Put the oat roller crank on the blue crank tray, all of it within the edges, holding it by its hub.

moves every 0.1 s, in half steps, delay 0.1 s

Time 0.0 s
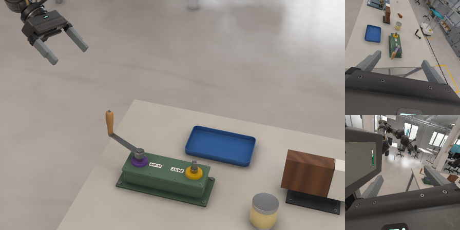C538 R354683461536507593585457471110e292727378 L445698569568550447447483417110e356651653

hold
B504500498
B515500493
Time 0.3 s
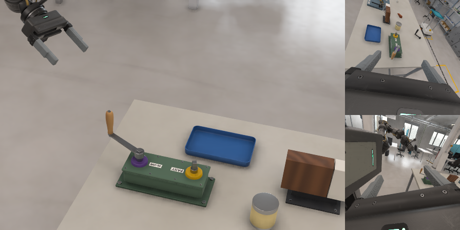C538 R354683461536507593585457470110e292727377 L445698569568550447447483417110e357651652

B530500487
B544499481
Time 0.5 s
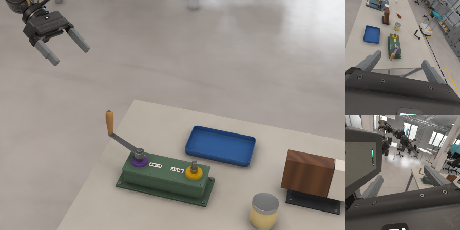C538 R355683459537507593585456470110e292727376 L447697566568549446446483417110e359651651

B554499475
B560499473
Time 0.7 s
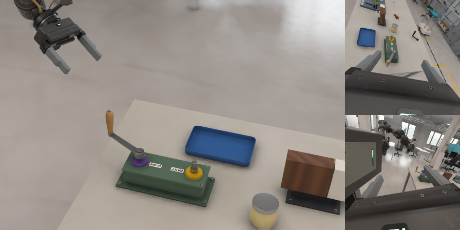C538 R364683447541507591584457466110e297727368 L460698551565550443443483420110e376651639

R497500499 L499498498 B562499473
B558499474
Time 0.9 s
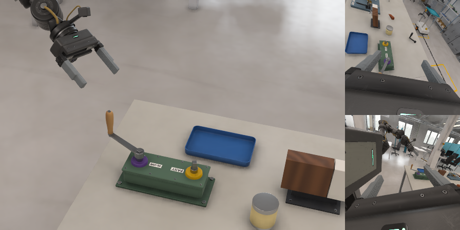C538 R369683439543507590583457464110e299727364 L469698540564550441441483421110e384651633

B551499477
B539499482
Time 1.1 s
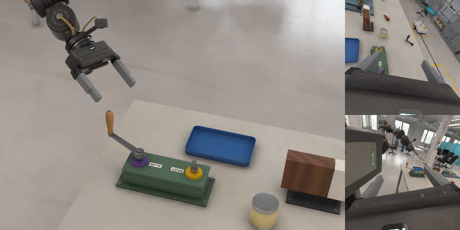C538 R376683429546507588581457461110e303727356 L479698526562550439438483424110e398651622

B526499489
L494498507
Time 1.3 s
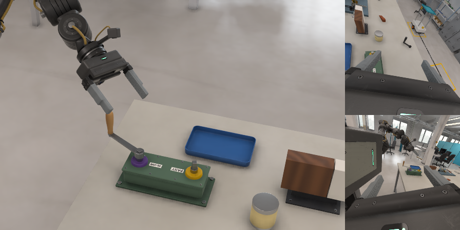C538 R380684421549507587580457458110e306727349 L486698515560550437436483425110e411651611

hold
hold
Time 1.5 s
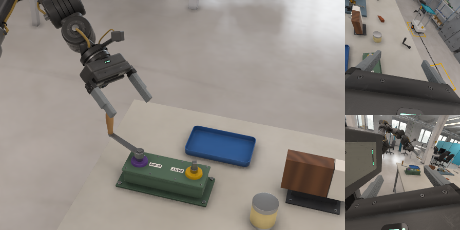C538 R380684421549507587580457458110e306727349 L486698515560550437436484425110e411651611

R499498503
hold
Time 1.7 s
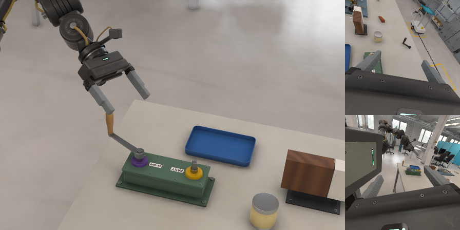C538 R379683422549507587580457459110e306727349 L485698517560550437436483425110e410651612

hold
hold
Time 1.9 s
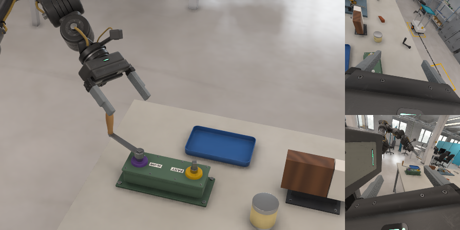C538 R380683422549507587580457458110e306727349 L486698516560550437436483425110e410651612

hold
hold
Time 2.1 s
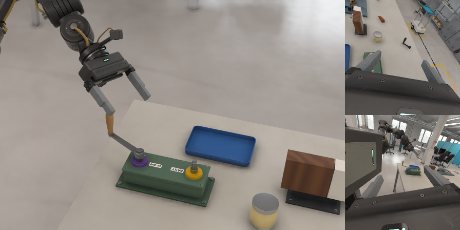C538 R380683422549507587580457459110e306727349 L485698516560550437436483425110e410651611

hold
L501502502500500500460
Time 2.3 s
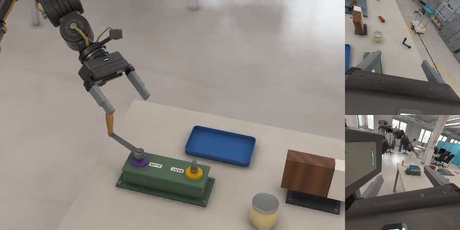C538 R380683422549507587580457459110e306727349 L485698516560550437436483425110e410651612

L503516512503498503460
L507532525508496508460
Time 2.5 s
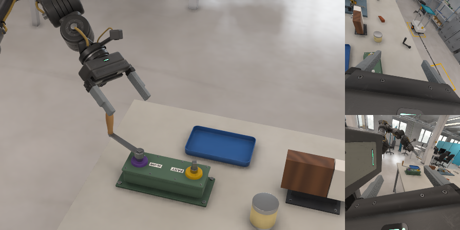C538 R380683422549507587580457459110e306727349 L486699517560551438436484425108e410651612

L509548535515492515460
L509558540522486521462
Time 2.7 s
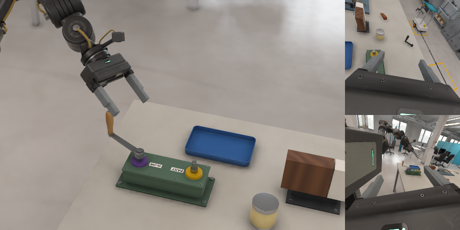C538 R380683422549507587580457459110e306727349 L486702519559554440438484424086e410651612

L508562538526484525500
L506562534526486525500
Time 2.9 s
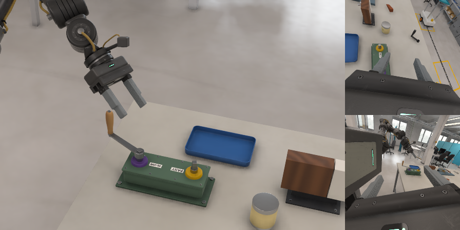C538 R380683422549507587580457459110e306727349 L487709524558563448443486419057e412648610

L506564533526486525500
L503566531526486525500
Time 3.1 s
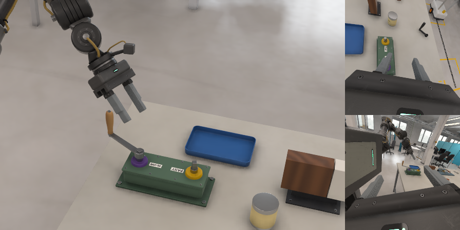C538 R380683422549507587580457458110e306727349 L488715527554573457448488415055e416643606

L502568530528484525500
L501568526526484524500
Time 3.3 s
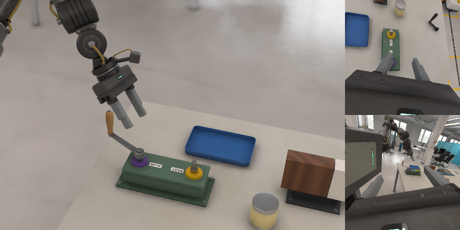C538 R380683422549507587580457459110e306727349 L488722530549581467453492412055e422640601

L501568522521488519500
L501568517515492515500
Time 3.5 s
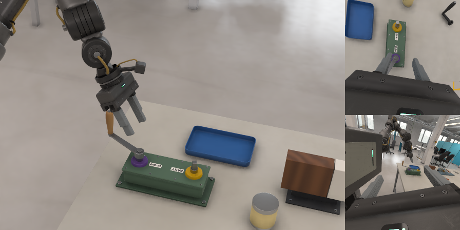C538 R380683422549507587580457458110e306727349 L488729533543587477459497409055e429638596

L501558513510496509500e546516480
L499544507
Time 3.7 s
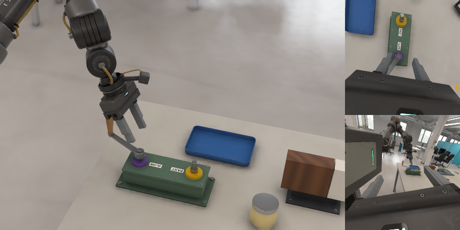C538 R380683422549507587580457459110e306727349 L489737534539590483461500408055e437640592

L499522503
L498508501
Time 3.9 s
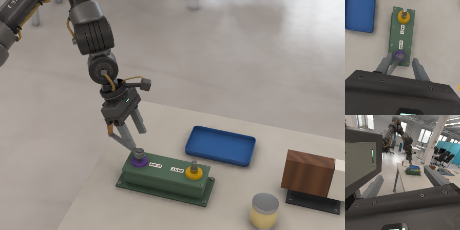C538 R380683422549507587580457459110e306727349 L488740535539591484461500408055e439641592

hold
L500500500
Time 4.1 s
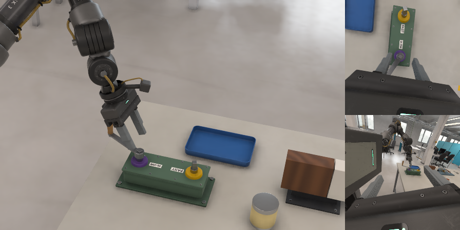C538 R380683422549507587580457459110e306727349 L488740535539591484461500408055e439642592

hold
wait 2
L506518499500498500489
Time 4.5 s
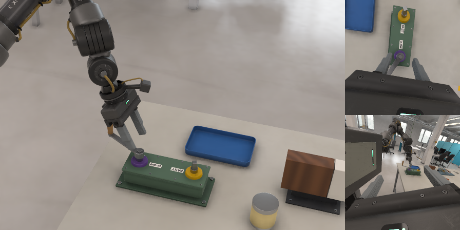C538 R380683422549507587580457459110e306727349 L488740535539591484461500408055e439642592

L511538500
L513550501
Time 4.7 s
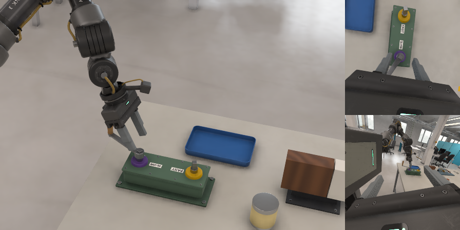C538 R379683422549507587580457459110e306727349 L489744535539591484462500407044e442645592

L511550500
L506540499
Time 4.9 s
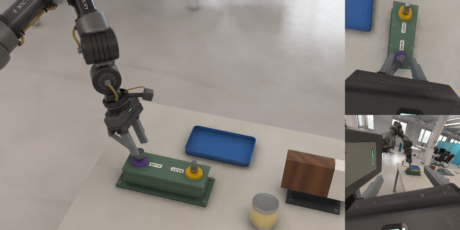C538 R380683422549507587580457459110e306727349 L491749535539591484462500407044e445649592

L502530499
L500516500
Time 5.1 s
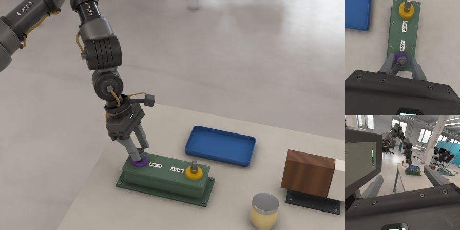C538 R380683422549507587580457459110e306727349 L491752535539591484462500408044e446651593

hold
hold
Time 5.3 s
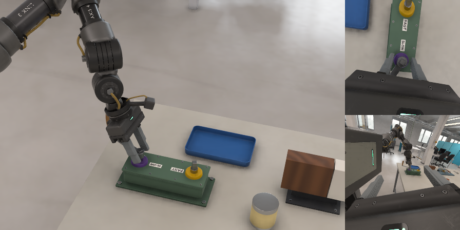C538 R380683422549507587580457459110e306727349 L491753535539591484462500407044e447652593

hold
L498500501498500501460
L498500501498500501460
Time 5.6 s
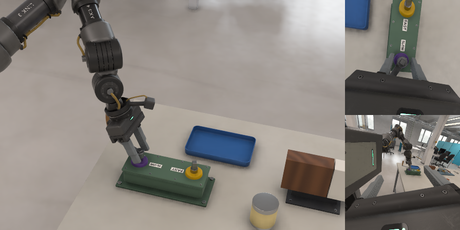C538 R380683422549507587580457459110e306727349 L491753535539591484462500407040e447652593

L500500500500500500460
hold
